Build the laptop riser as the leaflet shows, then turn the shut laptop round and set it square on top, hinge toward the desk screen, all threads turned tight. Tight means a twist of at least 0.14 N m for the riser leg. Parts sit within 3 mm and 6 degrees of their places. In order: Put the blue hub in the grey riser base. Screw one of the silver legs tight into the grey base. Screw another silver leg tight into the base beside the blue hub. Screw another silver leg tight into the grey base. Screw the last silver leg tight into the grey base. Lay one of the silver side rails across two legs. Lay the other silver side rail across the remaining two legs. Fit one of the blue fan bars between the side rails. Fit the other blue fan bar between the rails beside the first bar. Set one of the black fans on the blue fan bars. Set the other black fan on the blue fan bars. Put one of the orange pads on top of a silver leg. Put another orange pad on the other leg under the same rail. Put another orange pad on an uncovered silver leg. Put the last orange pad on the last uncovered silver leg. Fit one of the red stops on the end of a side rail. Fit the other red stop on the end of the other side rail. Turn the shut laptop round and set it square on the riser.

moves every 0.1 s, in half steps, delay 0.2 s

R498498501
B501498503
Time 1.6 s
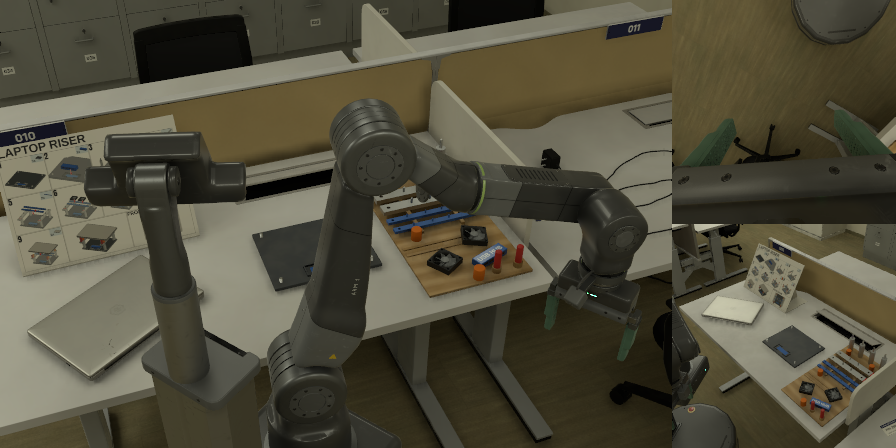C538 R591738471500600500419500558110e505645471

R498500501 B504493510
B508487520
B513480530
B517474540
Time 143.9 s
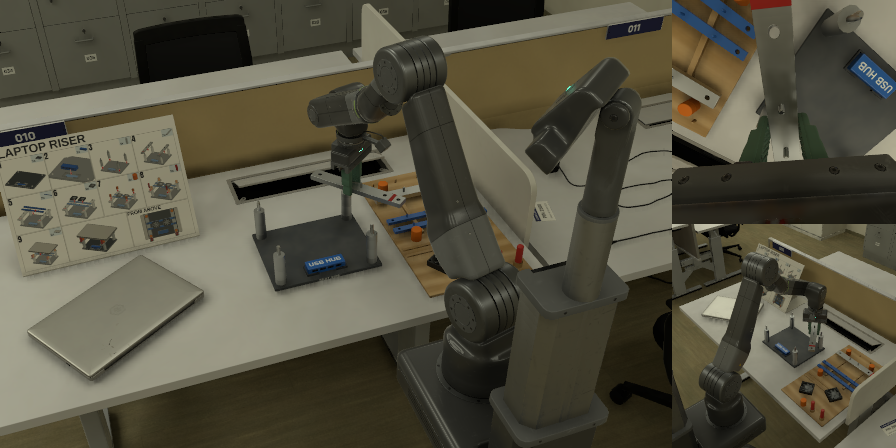C538 R497776631500600501445501417029e525663562

R387498437500548500500
R387496437501546502500
R389496439501546502500
R398500444499544503500
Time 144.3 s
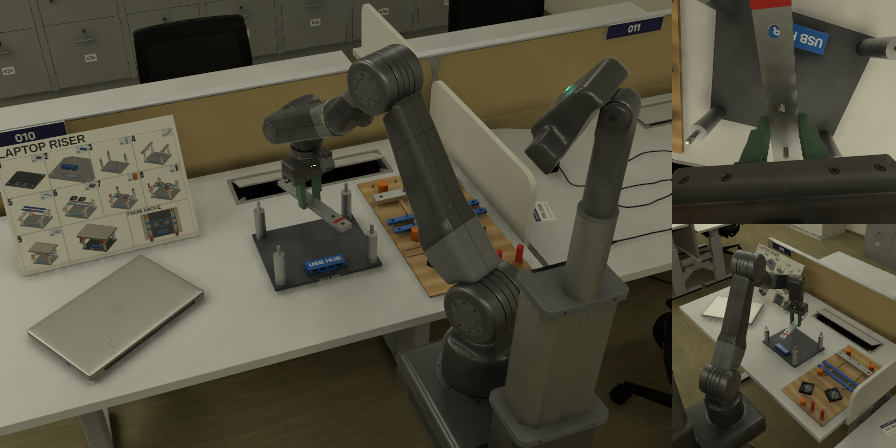C538 R473776618501600500419501441029e514664555

R425510459498532501500
R455518475500520500500
R482514488501510502500
hold
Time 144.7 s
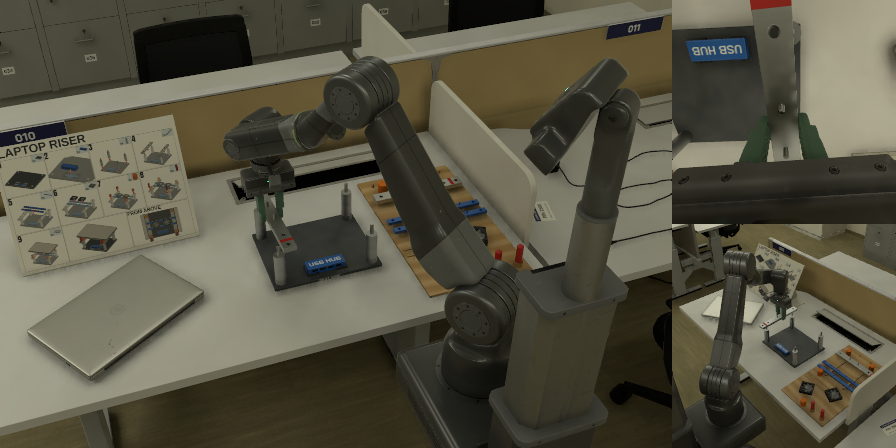C538 R453778607501600500406501465029e504667549

hold
hold
hold
hold
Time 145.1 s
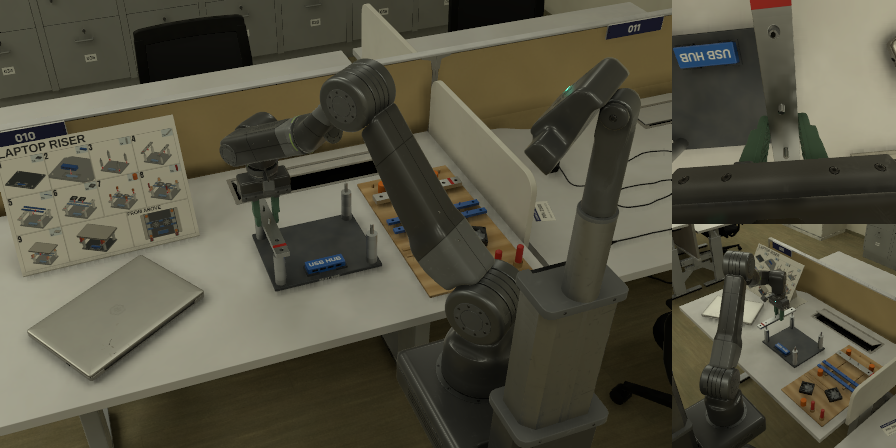C538 R452779607500600501405500468029e503668549

R504498500
hold
R504496500
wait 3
R504500499
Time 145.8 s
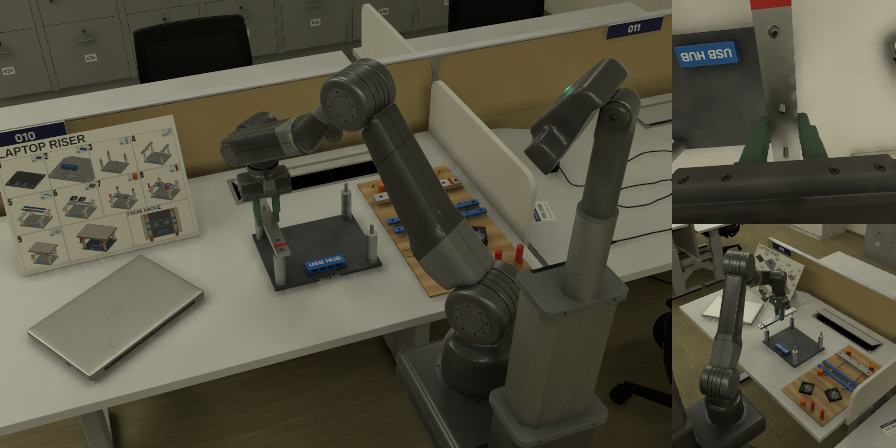C538 R452779607500600501405500468029e503668549

R503502497
R503504497
R501506497
R502508499
R502508499
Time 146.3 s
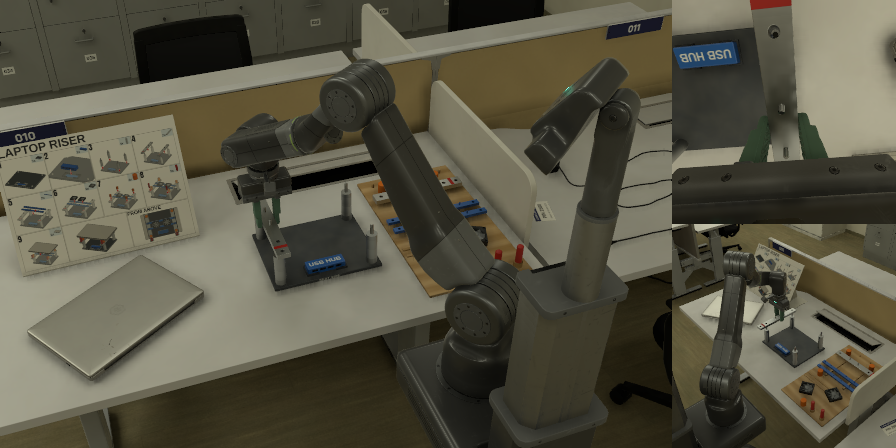C538 R452780607500600501405500468029e503668549

R504508499
R504508499
R504508499
R502508499
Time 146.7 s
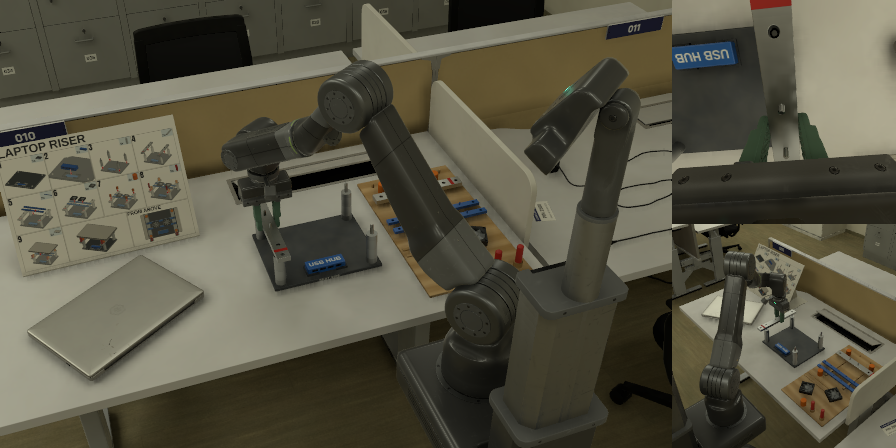C538 R452782607500600501405500468029e502669550

R502508499
R502508499
R502508499
R502506499
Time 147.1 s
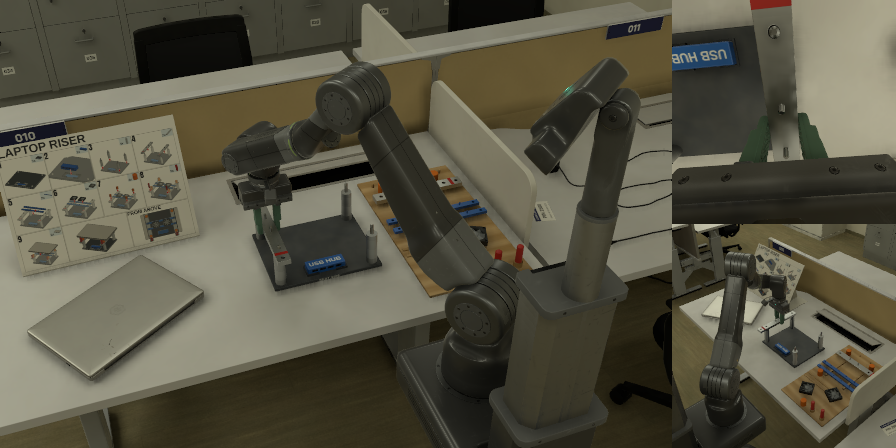C538 R452785607500600500405500468029e501670550

R504504499
hold
hold
R502498499500500500512
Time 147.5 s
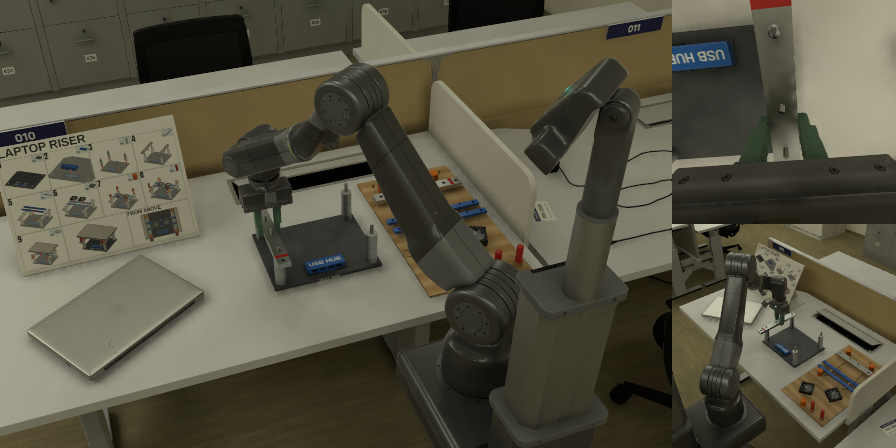C538 R452787607500600500405500468029e500671551

R502496499
hold
hold
hold
hold
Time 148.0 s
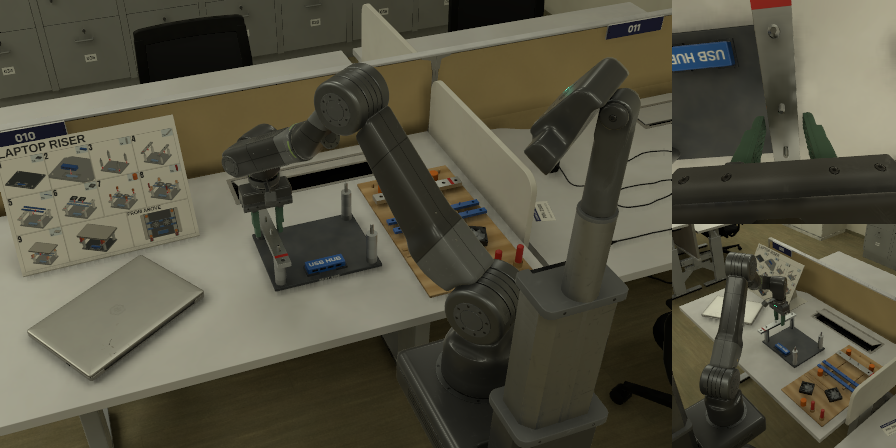C538 R452786607500600500405500468041e500671551

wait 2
R501470497
R507442501500494500500
R531428518500468500500
R558438537500440500500
R582460555500430500500
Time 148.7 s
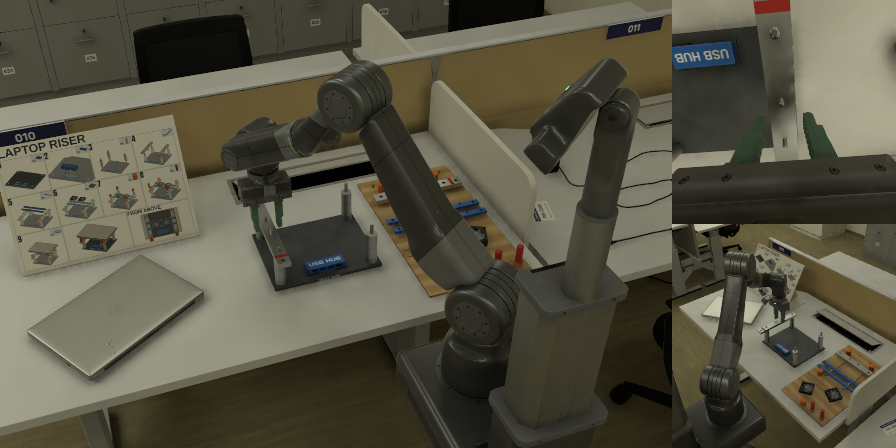C538 R452782607500600500405500468041e502668550

R598486567500430500503
R606498572500428500500
R606500572500428500500
R606498572502430499500
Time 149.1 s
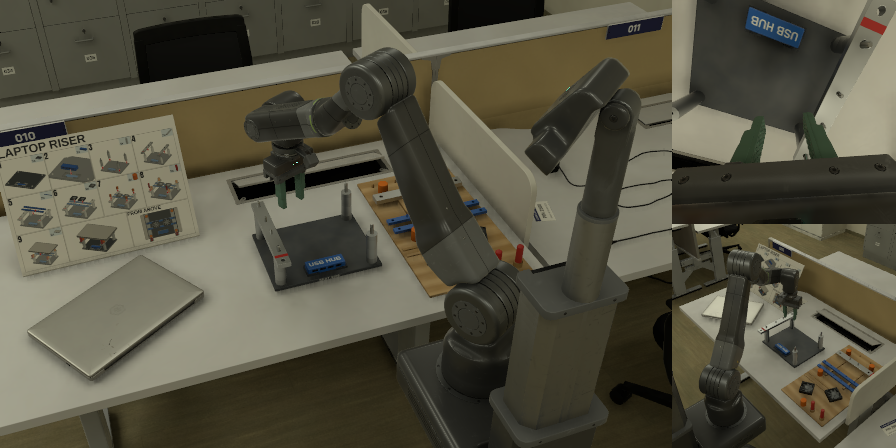C538 R468772618500600500431500427041e512664553

R606498572502430499500
R606498572502428499500
R603500571500430500500
R598500567500434500500
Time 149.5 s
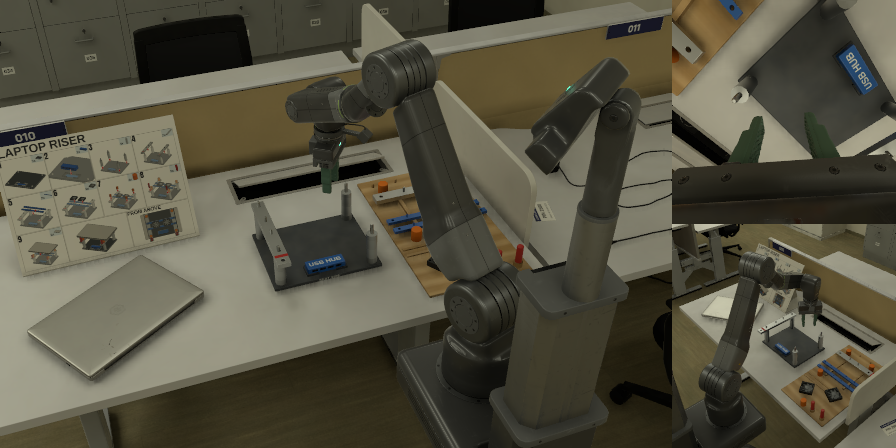C538 R488772632500600500471500404044e522664561

R591502561502440499500
R576504550502462499500
R561506540501484497500
R553508535
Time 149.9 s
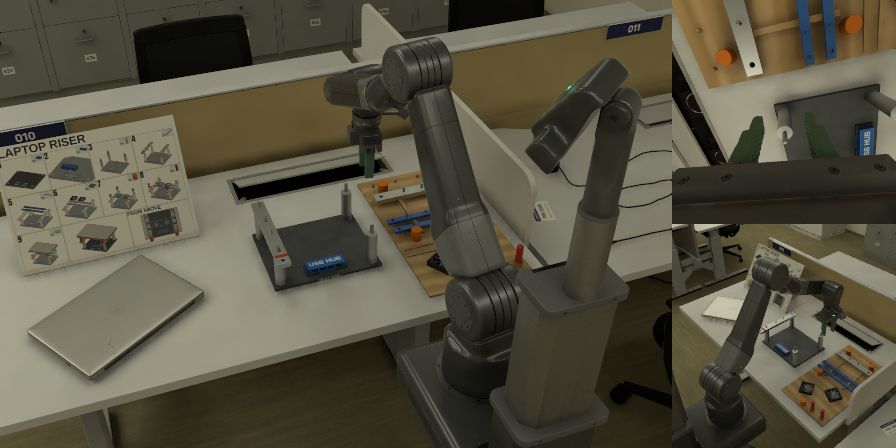C538 R512772649499600500526500403044e530667571

R553510535
R553512535
R553512535
R553512535
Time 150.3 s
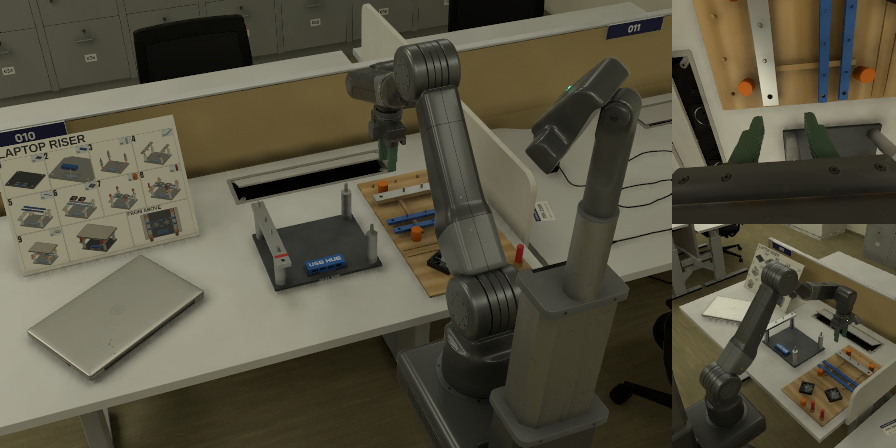C538 R524774657500600500533500405044e535671577

R553510535
R547510531
R538508526
R522504513
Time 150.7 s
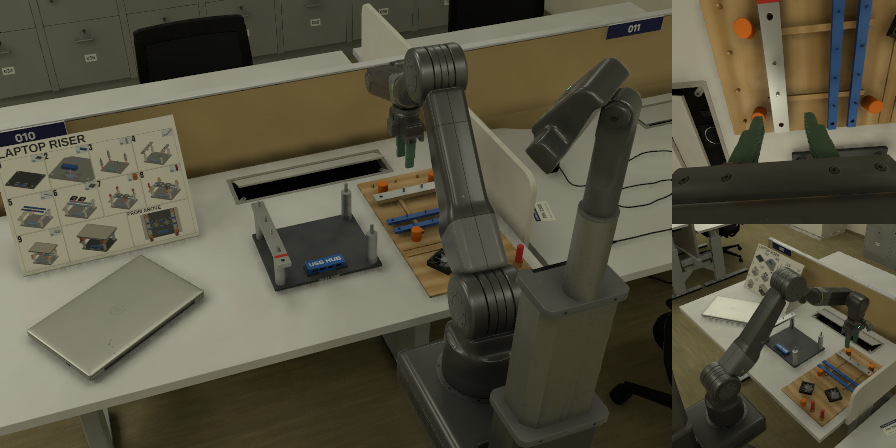C538 R535777665500600500532500405044e540676583

R508500503
hold
hold
hold
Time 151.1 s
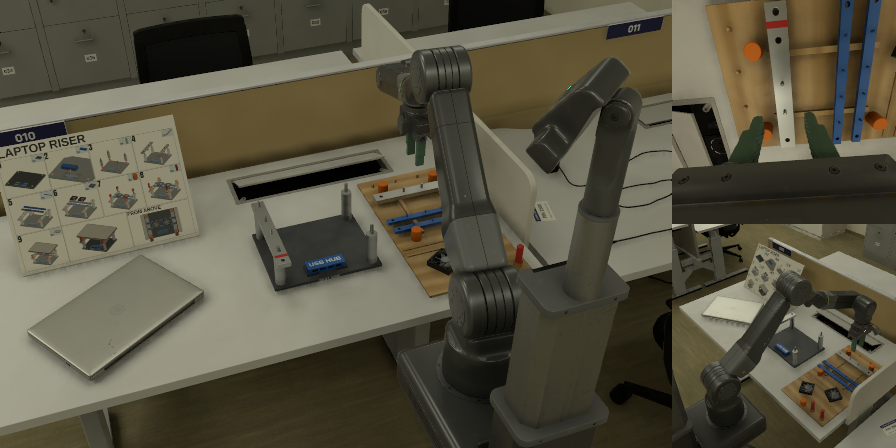C538 R541779669500600500532500405044e542678586

hold
R497498497
hold
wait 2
R501530497
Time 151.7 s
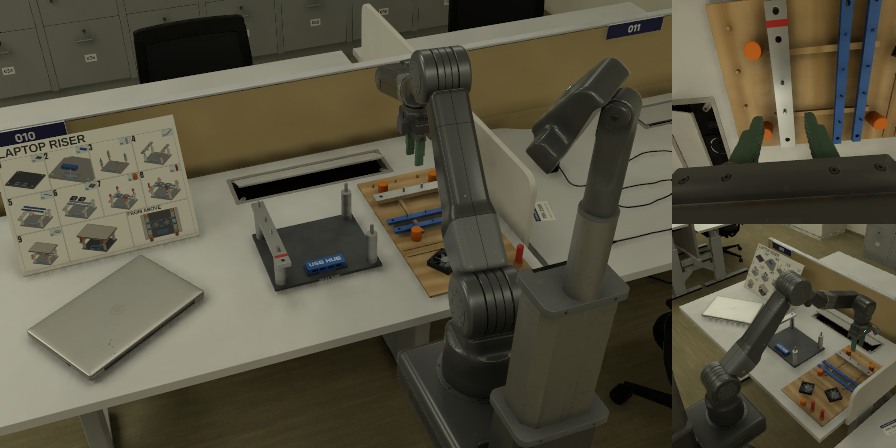C538 R540779669500600500532500405044e542678586

R499564498
R499594498
R499602498
R499590498
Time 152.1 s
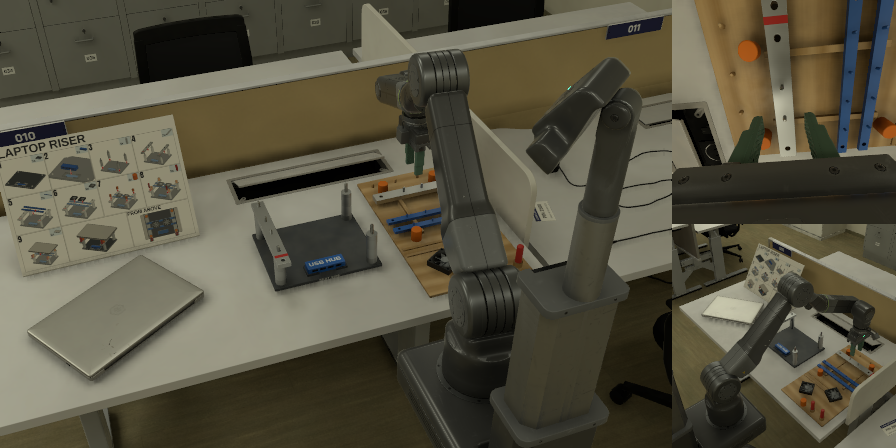C538 R540788669500600500532500405044e541681588

R499562498501500502476
R499532498
R501512497
hold
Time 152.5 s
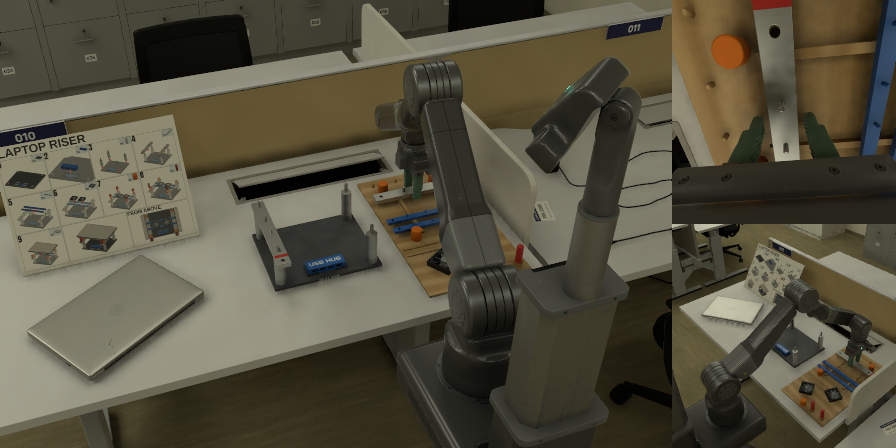C538 R540805669500600499532500405044e540690595

hold
hold
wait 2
R499472496500514500500
R494444491500528500500
